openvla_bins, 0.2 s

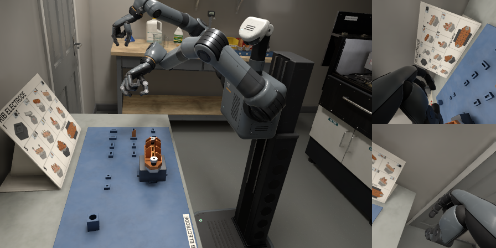R -298 -378 1293, -8 89 45, -99 -12 6, 11, tips 17 27 123, 25 66 125, 6 44 75, -13 40 66. L -202 -114 1118, 15 96 -22, 89 -4 44, 16, tips 17 -24 108, 26 -69 109, 6 -44 75, -13 -40 67. Base. Camera 650, 9 -89 -45

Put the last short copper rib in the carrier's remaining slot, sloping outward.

128 129 127 128 128 128 32 128 128 128 128 128 128 128 128 128 128 128 128 128 128 128 128 128 128 44 128 128 128 128 128 128 128 128 128 128 128 128 113 127 146
